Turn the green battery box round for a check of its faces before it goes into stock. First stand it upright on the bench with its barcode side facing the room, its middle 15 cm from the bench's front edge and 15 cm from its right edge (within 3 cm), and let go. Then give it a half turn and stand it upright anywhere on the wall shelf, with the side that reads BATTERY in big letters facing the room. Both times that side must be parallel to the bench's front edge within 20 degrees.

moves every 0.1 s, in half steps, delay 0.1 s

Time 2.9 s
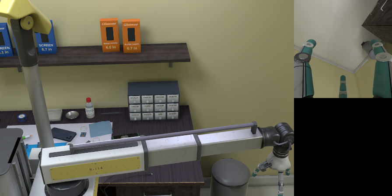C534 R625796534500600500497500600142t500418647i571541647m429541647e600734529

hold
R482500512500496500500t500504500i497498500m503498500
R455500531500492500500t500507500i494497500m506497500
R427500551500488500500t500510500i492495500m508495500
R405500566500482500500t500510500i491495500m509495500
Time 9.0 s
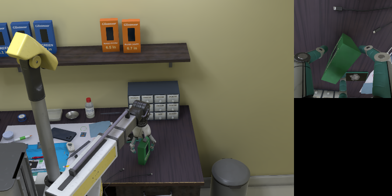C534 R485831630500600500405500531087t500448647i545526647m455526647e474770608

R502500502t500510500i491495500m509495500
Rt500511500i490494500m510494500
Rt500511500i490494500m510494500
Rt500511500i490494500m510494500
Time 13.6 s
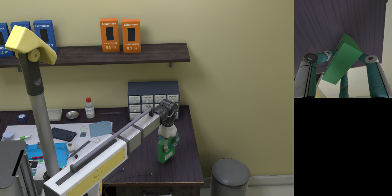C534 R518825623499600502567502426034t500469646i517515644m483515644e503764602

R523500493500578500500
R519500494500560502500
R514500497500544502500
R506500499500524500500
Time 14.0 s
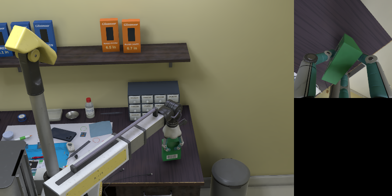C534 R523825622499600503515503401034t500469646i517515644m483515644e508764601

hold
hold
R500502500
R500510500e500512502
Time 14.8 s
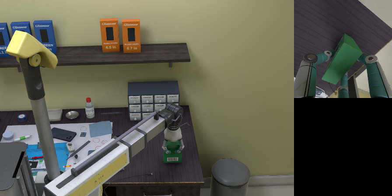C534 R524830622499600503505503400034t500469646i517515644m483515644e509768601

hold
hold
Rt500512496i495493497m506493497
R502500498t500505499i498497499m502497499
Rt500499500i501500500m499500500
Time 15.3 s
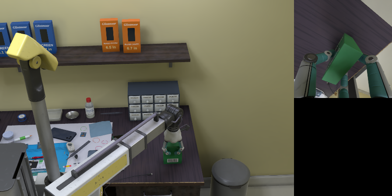C534 R524832622499600503505503400034t500470646i516515643m484515644e509770601

hold
R500502498i501500500m499500500
Rt500500499i501500500m499500500
R500500498500502498500t500499500i503501500m497501500
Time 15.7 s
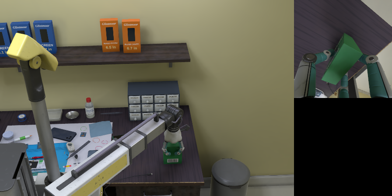C534 R524832621499600503505503400037t500467647i517516644m483516644e509770601

R500498498499502494500t500494500i509503501m491504501
R498498498500500490500t500490500i515505502m485505502
R498498500499500486500t500488500i516505502m484505502
R496496499500500478500t500489500i516506502m485505502
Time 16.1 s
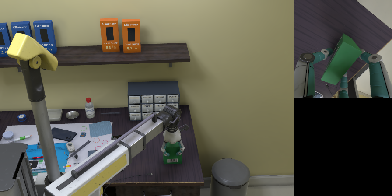C534 R524832621505600503504502400056t500460646i527519645m473519645e506770600

R494492499500500469500t500490500i514506501m487505501
R493488497501500465500t500492500i511505500m490505500
R494484499501500465500t500496500i506503500m493503500
R494478501499500465500t500499500i503501500
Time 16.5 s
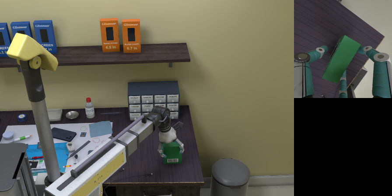C534 R523830621527596503505502400085t500448647i543525646m458525646e494770599

R494472501499500465500
R494468499501500465500
R494464499501500465500
R496460499501500465500
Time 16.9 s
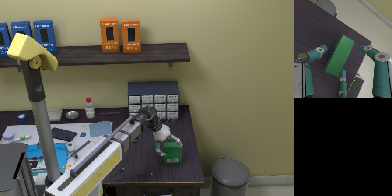C534 R523823621551586503505501400088t500447647i544526646m455526647e481770598

R496458501500500467500
R494460499500500469500
R496462499501500473500
R498468500500500480500
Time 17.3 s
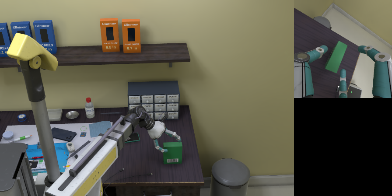C534 R522814621570571503505500400088t500447647i544526646m455526647e470770596

R498476500501502485500
R498488500500500492500
hold
hold
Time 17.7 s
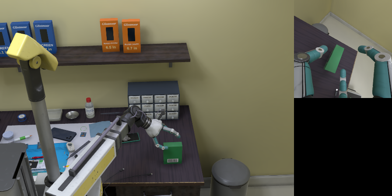C534 R522810621576565504505500400088t500447647i544526646m455526647e465770596

hold
R500504500
R500514500e500516502
R500530500e500530500
R500544500e502540502
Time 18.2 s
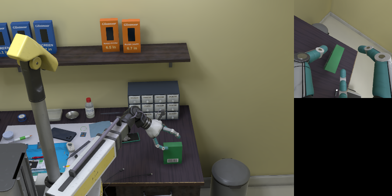C534 R522811621576564504505500400088t500447647i544526646m455526647e465771596

R500554500e504544501
R500556500e504544501
R500552498e502544502
R500552498e502544500
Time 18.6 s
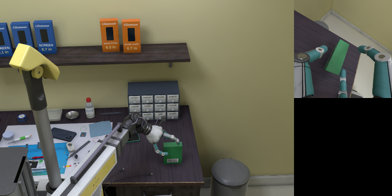C534 R522821621575566504505500400088t500447647i544526646m455526647e466781596

R500548500e500544502
R500548502e500544502
R500546500e500544502
R500538500e496544501
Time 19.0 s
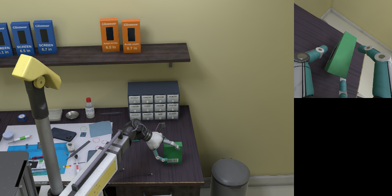C534 R522831621575566504505500400088t500447647i544526646m455526647e466791596

R500522500e496528501
hold
hold
R502498502500502500500t500502500i498499500m502499500
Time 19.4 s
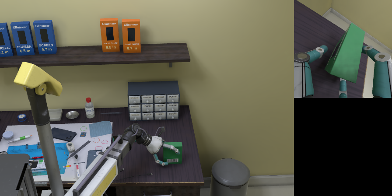C534 R522837621576564504505500400088t500447647i544526646m455526647e465797596

R507498503t500505500i495497500m505497500
Rt500509500i492496500m507496500
Rt500511500i491495500m509495500
R500500500t500511500i490494500m510494500
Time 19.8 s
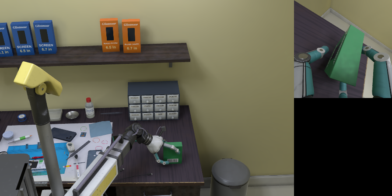C534 R523836621577564503504500400079t500452647i541524646m459524647e466797597

Rt500511500i490494500m510494500
Rt500511500i490494500m510494500
Rt500502500i499499500m502499500
Rt500505499i494497499m506496499
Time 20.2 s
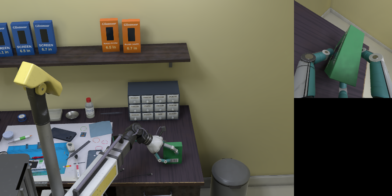C534 R523836621577564503504500400052t500466647i529517647m470517647e466797597

Rt500509497i489494496m511494496
Rt500514495i484490493m517490493
Ri487491495m513491495
Rt500515495i490490496m509491496
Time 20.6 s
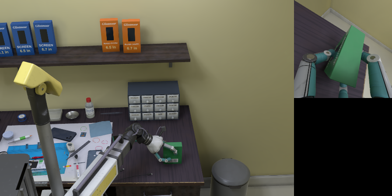C534 R523836621577564503504500400040t500468646i522515645m479514645e466797597

Ri494491497m505491497
Ri496490497
Rt500514496m504491498
hold
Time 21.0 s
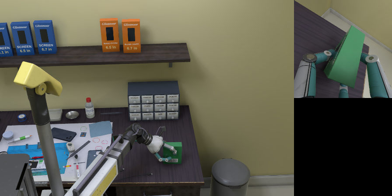C534 R523836621577564503504500400036t500469646i519514644m481514644e466797597

R500490500i496489497m503490497e498490500
R500474500e498474500
R500458500t500515495i497489497m503490497e498462500
R500446500e496456501
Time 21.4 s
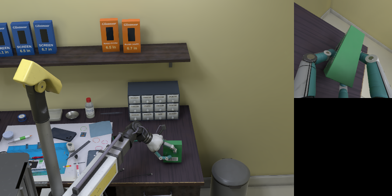C534 R523833621577564503504500400036t500468647i519513644m481512644e466794597

R500442500i498489498m502491498e494456499
R500446500e496456499
R500454500i498489497m501490498e500456500
R500470498e502464502
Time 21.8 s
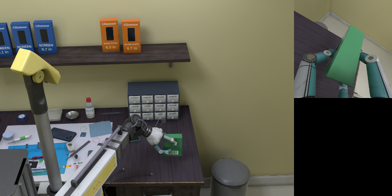C534 R523822622577563503504500400036t500468647i519513645m481512644e465784597

Ri499488497m500490498
hold
hold
hold
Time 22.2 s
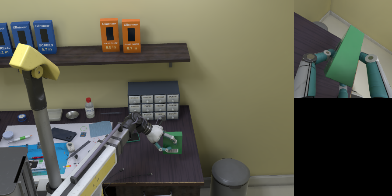C534 R523819621576564503504500400036t500467647i519512644m481512644e466780597

hold
R500498500
R500494500
R500488500
R500480500e498482502
R500474500t500517494i500489498m500490498e498476500
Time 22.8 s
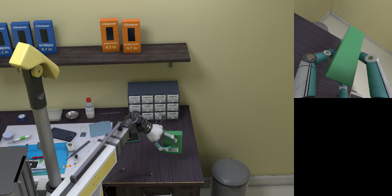C534 R523818621576564503504500400036t500467647i519512644m481512644e466779597

R500468500e498470500
R500462500e498464500
R500456500e498458500
R500450500e496456501
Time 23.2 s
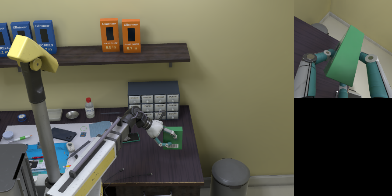C534 R523810622577564503504500400036t500467647i519512645m481512644e466772597

R500444500e494456499
R500442500e494456499
R500444498500500502500e496456499
R500446498e498456498
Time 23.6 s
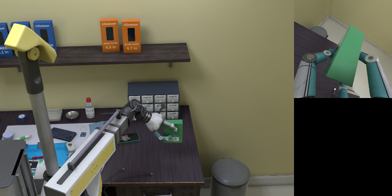C534 R523799622578563503504500400036t500467647i519512645m481512644e465762597

R500450500e500456500
R500448500e498456502
R500448500e498456500
R500450500e500456500
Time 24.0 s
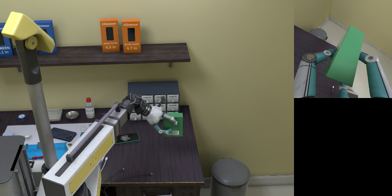C534 R523789621578562503504500400036t500467647i519512645m481512644e465752597

R500450500e500456500
R500448498e498456500
R500448498e498456500
R500448500e498456500
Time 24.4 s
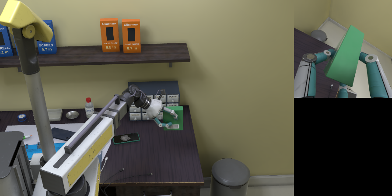C534 R523779621578563503504500400036t500467647i519512645m481512644e465742597

R500450500e500456502
R500450500e500456502
R500448500e500456500
R500448500e498456500
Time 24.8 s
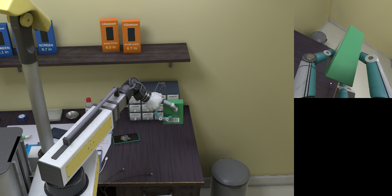C534 R523769621578563503504500400036t500467647i519512645m481512644e465732597

R500448500e498456500
R500452500e500456500
R500452500e500456500
R500446498e498456500
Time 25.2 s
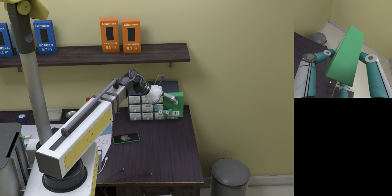C534 R523760622578563503504500400036t500467647i519512645m481512644e465722597

R500446498e498456500
R500450500e500456500
R500452500e500456502
R500450500e500456500
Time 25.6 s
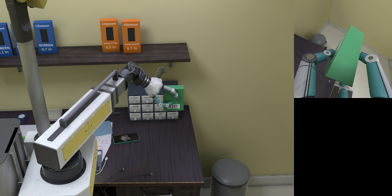C534 R523749622578563503504500400036t500467647i519512645m481512644e465712597

R500448500e500456500
R500450500e500456500
R500450500e500456500
R500448498e500456500
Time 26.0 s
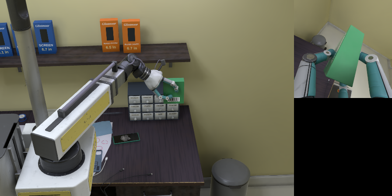C534 R523739622578563503504500400036t500467647i519512645m481512644e465702597

R500448498e498456500
R500448500e500456500
R500452500e500456502
R500456500e502456502
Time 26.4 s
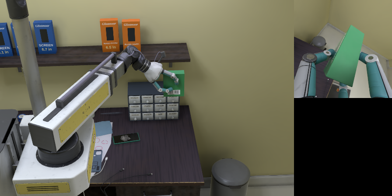C534 R523729622578563503504500400036t500467647i519512645m481512644e465692597

R500462500e504458501
R500470500e502468502
R500480500e502480500
R500488500e500490500
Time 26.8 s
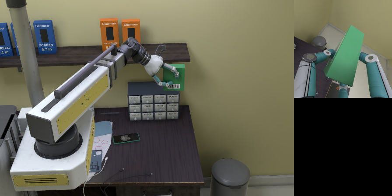C534 R523722622577564503504500400036t500467647i519512645m481512644e466683597

hold
hold
hold
R498500523500486500500
R493500548500470500500
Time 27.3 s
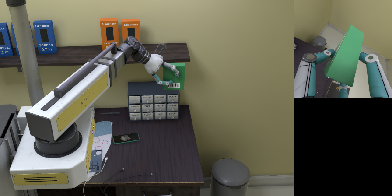C534 R523721622577564503504500400036t500467647i519512645m481512644e466682597

R486500570500454500500
R476500584502444500500
R465500589502440502500
R455500591500440500500
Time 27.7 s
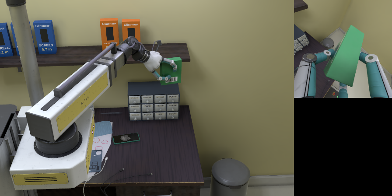C534 R520721636572564526534500406036t500467647i519512645m481512644e465682597

R444500589500440500500
R436500586502440502500
R426500580502440502500
R418498578500438502500
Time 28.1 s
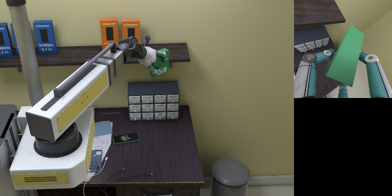C534 R507721656553565555571500430036t500467647i519512645m481512644e465682600

R411500575500438502500
R406500572502440502500
R399500565502440502500
R394500560500438502500
